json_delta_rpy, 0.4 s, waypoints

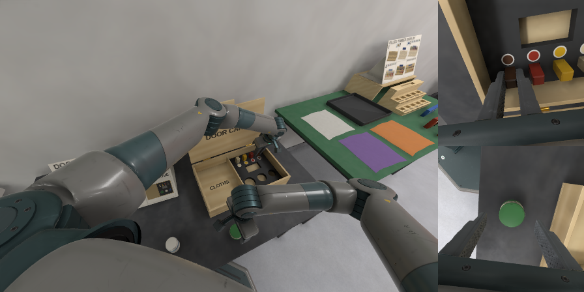R 311 26 87, 0 0 -100, 71 71 0, 84. L 748 38 50, 18 19 -97, -71 71 0, 19. Base. Head 22 48. Camera 130 29 751, 62 25 -75, 38 -93 0

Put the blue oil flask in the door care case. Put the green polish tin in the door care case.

{"right": {"position": {"x": 0.1, "y": 0.1, "z": 0.0}}, "left": {"position": {"x": -0.8, "y": 0.3, "z": 6.4}, "grip": 0.21}, "base": {"forward": -0.1, "left": 0.1, "turn_left": 0.0}, "head": {"pan": -0.1, "tilt": 0.0}}
